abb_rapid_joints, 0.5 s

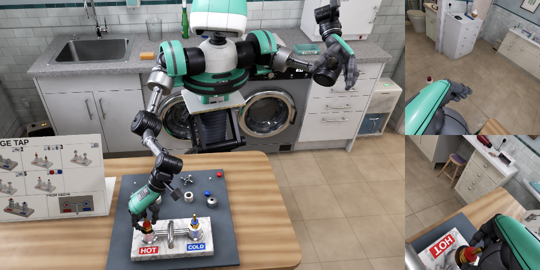R joints 59 31 -28 66 6 -101 81, 621 -430 113, 8 2 -100, 16 -99 0, 17, tips 13 24 124, 15 67 125, 6 45 63, -10 43 56, -22 42 51. L joints 84 41 -26 107 57 -107 102, 526 192 480, 43 -65 -63, -72 -67 19, 96, tips 15 12 123, 21 -106 124, 4 -106 125, -13 -107 122, -28 -104 102. Torso joints 289. Base. Camera 1210 -414 923, -75 22 -63, 28 96 -1
T_ROB_R: MoveAbsJ [58.9,31.5,-27.8,65.7,5.6,-101.0,81.2], vmax, fine, tool0;
T_ROB_R: g_MoveTo 17.3;
T_ROB_R: Set_thumb [13.0,23.5,124.2];
T_ROB_R: Set_index [15.0,66.6,125.4];
T_ROB_R: Set_middle [6.3,45.0,62.8];
T_ROB_R: Set_ring [-10.0,43.2,55.7];
T_ROB_R: Set_little [-22.0,42.1,50.7];
T_ROB_L: MoveAbsJ [84.0,40.9,-25.7,106.7,56.7,-107.0,102.4], vmax, fine, tool0;
T_ROB_L: g_MoveTo 96.0;
T_ROB_L: Set_thumb [15.0,12.0,123.1];
T_ROB_L: Set_index [21.1,-105.6,124.2];
T_ROB_L: Set_middle [4.0,-106.2,125.3];
T_ROB_L: Set_ring [-12.6,-106.9,121.5];
T_ROB_L: Set_little [-28.1,-104.4,102.2];
Set_torso [289.0];
Set_base [0.0,0.0,0.0];

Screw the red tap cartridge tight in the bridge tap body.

T_ROB_R: MoveAbsJ [48.8,46.5,-21.0,75.2,43.2,-72.8,20.1], vmax, fine, tool0;
T_ROB_R: g_MoveTo 19.9;
T_ROB_R: Set_thumb [15.0,22.5,124.2];
T_ROB_R: Set_index [15.0,70.5,125.4];
T_ROB_R: Set_middle [6.4,44.1,70.4];
T_ROB_R: Set_ring [-9.8,40.4,65.3];
T_ROB_R: Set_little [-21.6,38.8,58.8];
T_ROB_L: MoveAbsJ [83.9,40.9,-25.7,106.7,56.6,-107.0,102.4], vmax, fine, tool0;
Set_base [-0.2,0.1,0.0];
